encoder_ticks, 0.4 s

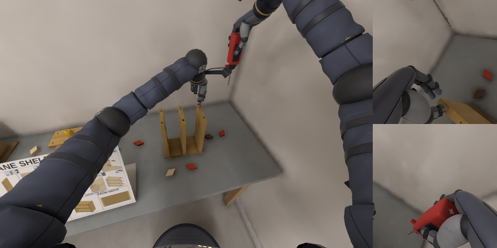R joints 101 28 -66 59 73 -84 15, 702 -198 483, 0 0 -100, 97 25 0, 34, tips 25 29 122, 23 79 125, 4 78 125, -12 65 120, -27 73 109. L joints 76 1 -60 68 44 -88 40, 635 -66 290, -11 3 -99, -96 26 11, 16, tips 15 -31 125, 24 -62 126, 6 -62 125, -10 -40 66, -21 -39 60. Torso joints 778. Base. Head 0 47. Camera 131 0 669, 68 0 -73, 0 -100 0
3197,2364,1301,2719,2876,1088,2218,34,25,29,122,23,79,125,4,78,125,-12,65,120,-27,73,109,2917,2055,1367,2823,2550,1044,2504,16,15,-31,125,24,-62,126,6,-62,125,-10,-40,66,-21,-39,60,778,0,0,2048,2048,2583

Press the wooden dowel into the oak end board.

3197,2357,1300,2703,2876,1092,2210,19,26,75,94,20,42,114,5,66,122,-12,65,120,-27,73,109,2896,2053,1359,2807,2537,1072,2498,16,15,-31,125,24,-63,126,6,-62,125,-10,-40,66,-21,-39,60,778,0,0,2048,2047,2583
